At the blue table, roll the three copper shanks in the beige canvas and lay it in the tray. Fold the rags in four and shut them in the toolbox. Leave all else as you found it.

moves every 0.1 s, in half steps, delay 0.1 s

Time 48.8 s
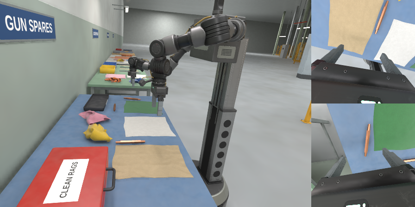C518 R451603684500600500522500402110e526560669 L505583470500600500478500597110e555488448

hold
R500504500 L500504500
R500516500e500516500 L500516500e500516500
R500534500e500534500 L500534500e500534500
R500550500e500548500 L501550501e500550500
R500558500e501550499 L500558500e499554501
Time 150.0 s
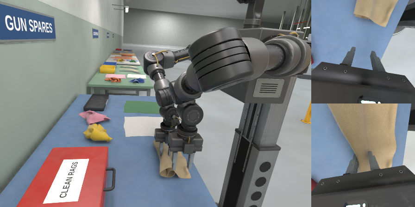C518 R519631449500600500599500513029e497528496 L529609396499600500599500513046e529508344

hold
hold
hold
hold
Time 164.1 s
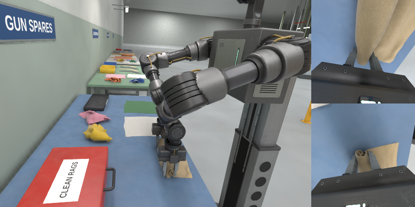C518 R515637477500600500599500513032e491532521 L523637422500600500599500513032e518533371

hold
hold
R500500500500500500493 L500498500500500500494
hold
hold
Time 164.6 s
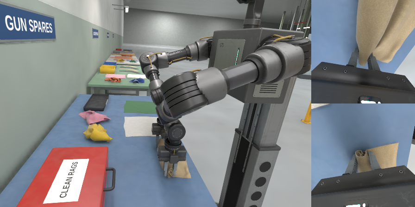C518 R515637477500600500599500513028e491532521 L523637422500600500599500513026e518533371

hold
R500500500500500500493 L500500500499500501492
hold
hold
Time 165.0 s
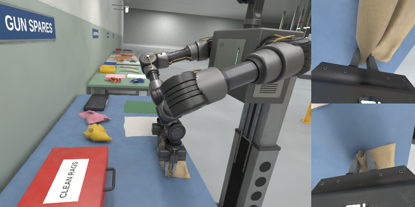C518 R515637477500600500599500513019e491532521 L523637422500600500599500513019e518533371

hold
R500500500500500500493 L500500500500500500494
hold
hold
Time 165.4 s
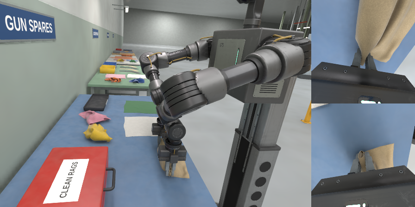C518 R515637477500600500599500513013e491532521 L523637422500600500599500513013e518533371

hold
R501500501500500500493 L501500499500500500494
R501500501500500500493e500496494
hold
L501502499499500499500
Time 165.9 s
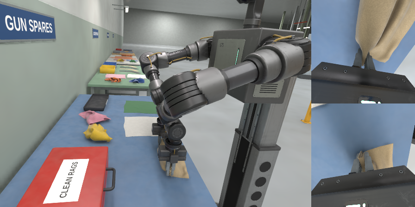C518 R515636476500600500599500513010e491532521 L523637422500600500599500513009e518533371

hold
hold
hold
L500500497
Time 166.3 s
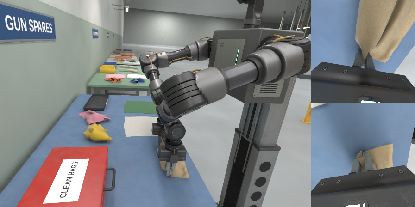C518 R515636476500600499599500513010e491532521 L523637422500600500599500513009e518533371

hold
hold
hold
hold
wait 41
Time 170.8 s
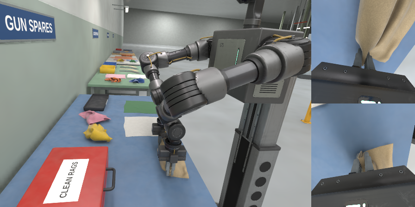C518 R515636476500600499599500513010e491532521 L523637422500600500599500513009e518533371

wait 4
R499500501 L500498500
R500496500 L501496501
R501494499501500501500 L500492503
R500490497 L500490503e494488506
R500488497501498501500 L499488504e493486507
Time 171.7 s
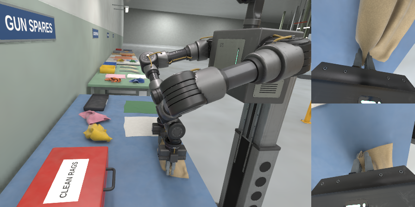C518 R515635476500600500599500513010e491531520 L522635422500600500599500513009e518532372

R500488497 L502488504
R501488499 L500488503
R501488499 L500486503
R501486499 L499486501
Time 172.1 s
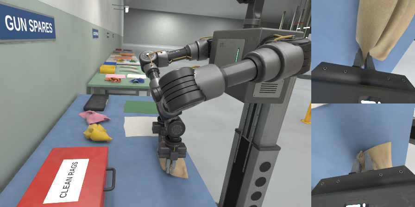C518 R515634476500600501599500514008e490529519 L522633423500600499599500513009e517530373

R501486499 L500486503
R501486499 L500486500
R501486499 L501486501
R499486499 L500484500
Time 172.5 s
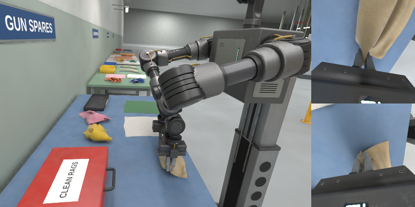C518 R515631475500600501599500513008e490528519 L522631423500600500599500513009e516528373

R499484499 L501484501
R500484500 L500486500
R501484501 L501486501
R501488501 L500488500
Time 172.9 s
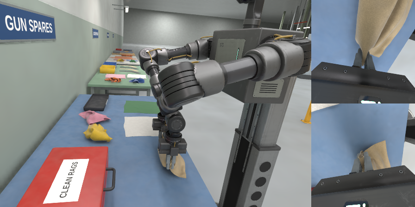C518 R515628475499600501599500514008e490526519 L522628423500600499599500513009e516527372

R501490501 L501490501
hold
hold
hold
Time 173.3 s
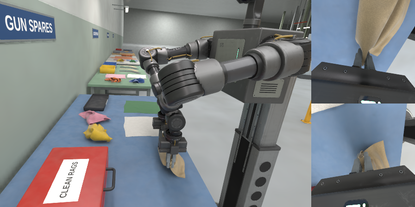C518 R515628475500600501599500514008e489525519 L522628423500600499599500513009e516526372

hold
L500498500501500501500
L500496500
R499490499 L500490500
R496482499 L497480500
R493470499 L496470499
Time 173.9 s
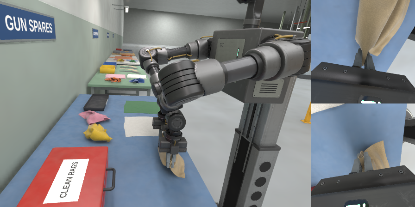C518 R515626475500600501599500514008e489524519 L522626423500600500599500513009e516525372

R494464500 L493464499
R494458500 L493460499
R493458499 L493460499
R493458499e496462499 L491458497
